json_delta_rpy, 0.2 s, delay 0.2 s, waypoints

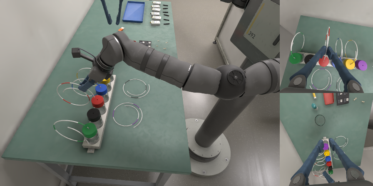R 650 -334 1093, -1 0 -100, -95 31 0, 20. L 823 -29 989, 57 -20 -80, -33 -95 0, 2. Camera 727 450 1490, -18 -61 -77, -97 24 3

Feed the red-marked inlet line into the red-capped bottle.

{"right": {"position": {"x": -0.5, "y": 0.3, "z": 0.1}, "rotation": {"roll": -0.1, "pitch": 0.1, "yaw": 0.1}}, "left": {"position": {"x": 0.1, "y": 0.1, "z": 0.4}, "rotation": {"roll": -0.1, "pitch": 0.0, "yaw": 0.0}, "grip": 0.00}}
